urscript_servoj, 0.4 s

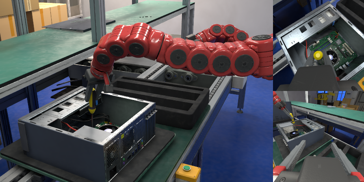R joints 30 11 -1 25 64 -30 -43, 703 -181 1127, 70 64 -32, 67 -74 -4, 80. L joints 15 27 3 7 26 -29 -51, 822 276 1078, 47 -28 -84, -55 -83 -4, 23. Torso joints 782. Camera 238 1121 1518, 40 -83 -38, -90 -43 -1
servoj([0.5300, 0.1894, -0.0136, 0.4335, 1.1100, -0.5265, -0.7555]) # right
rq_move(0) # right
servoj([0.2573, 0.4703, 0.0504, 0.1212, 0.4538, -0.5017, -0.8925]) # left
rq_move(181) # left
set_torso([0.782])

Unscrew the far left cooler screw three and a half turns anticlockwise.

servoj([0.2596, 0.4794, 0.0457, 0.0993, 0.4451, -0.4857, -0.9127]) # left
rq_move(255) # left
